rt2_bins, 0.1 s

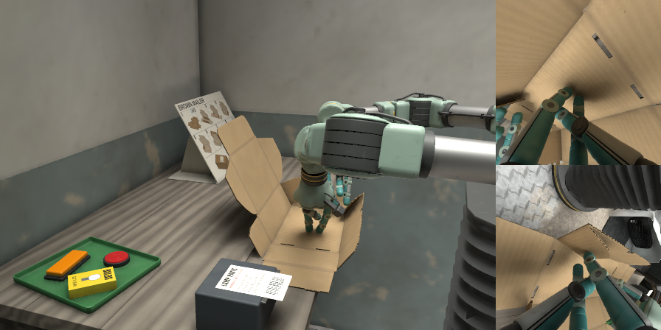R 511 -149 873, -28 38 -88, -11 90 42, 30, tips 0 34 129, 12 12 156, -16 8 155. L 544 4 843, 7 -29 -96, 8 96 -28, 25, tips 0 -33 130, 12 -13 155, -10 -5 154. Base. Camera 277 908 1286, 42 -86 -29, -90 -44 0

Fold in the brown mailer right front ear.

0 133 120 129 136 123 126 203 128 128 128 128 128 128 128 128 128 128 128 128 128 128 128 205 128 128 128 128 128 128 128 128 128 128 128 128
